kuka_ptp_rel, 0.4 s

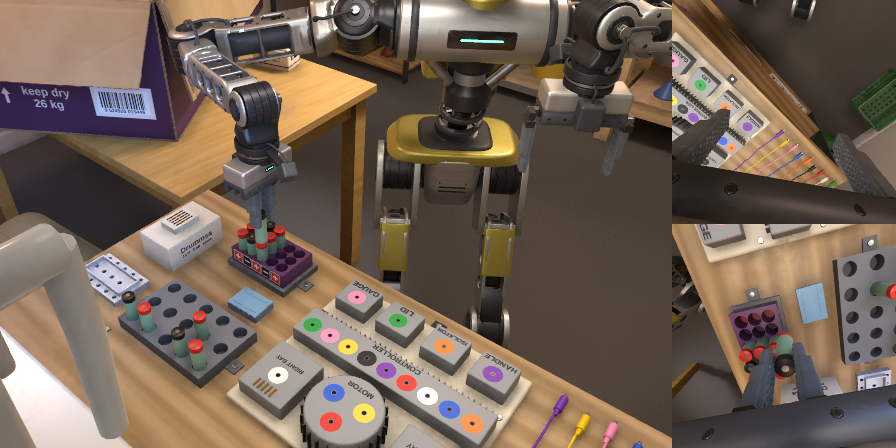R joints 43 80 -43 120 -97 94 -19, 349 -360 165, 1 -1 -100, 83 -56 1, 20. L joints 111 33 -89 105 111 -97 74, 391 99 322, 0 0 -100, 0 100 0, 110. Torso joints 419. Base. Camera 1165 -178 797, -79 -5 -62, -8 100 1

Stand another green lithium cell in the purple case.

R: PTP_REL {A1 -7.00, A2 2.61, A3 -4.11, A4 7.10, A5 -5.50, A6 -8.92, A7 6.19}
R: GRIP(13.9)
